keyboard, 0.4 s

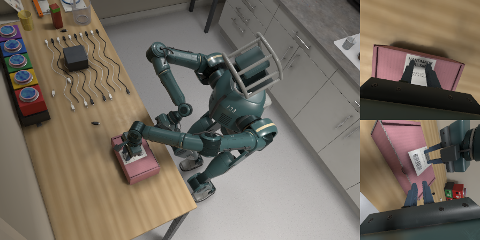R 73 1293 733, -72 60 -35, -58 -79 -17, 14. L -28 1328 631, -19 98 -9, -46 0 89, 30. Base. Camera 1415, 14 83 53, 99 -17 0

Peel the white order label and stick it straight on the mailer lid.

R> a16 r20 w93 k5 e16 l21 L> d8 r14 w4
